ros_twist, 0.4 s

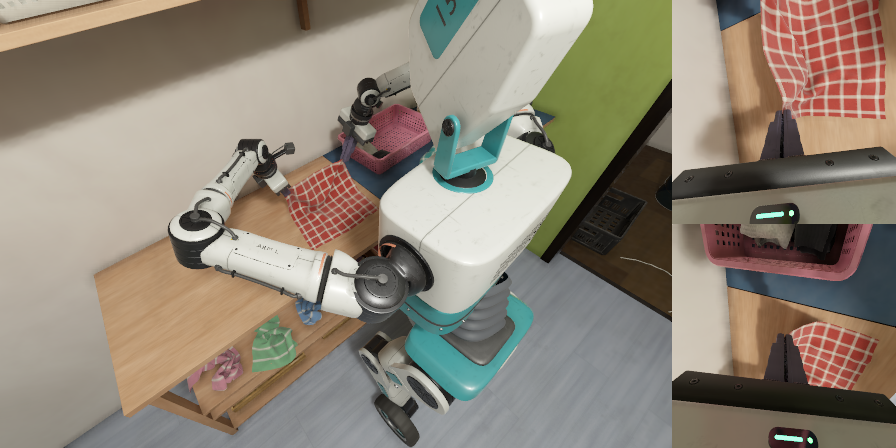R 562 -141 126, 31 16 -94, -95 6 -31, 2. L 579 110 121, 27 -33 -90, -95 6 -31, 2. Base. Camera -118 419 773, 54 -38 -75, -66 -75 -9

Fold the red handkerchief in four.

right_twist: {linear: {x: 0.006, y: 0.001, z: 0.001}, angular: {x: 0.00, y: 0.00, z: 0.00}}
right_gripper: {position: 0.000}
left_twist: {linear: {x: 0.006, y: 0.022, z: 0.001}, angular: {x: 0.00, y: 0.00, z: 0.00}}
left_gripper: {position: 0.000}
cmd_vel: {linear: {x: 0.000, y: 0.000}, angular: {z: 0.000}}
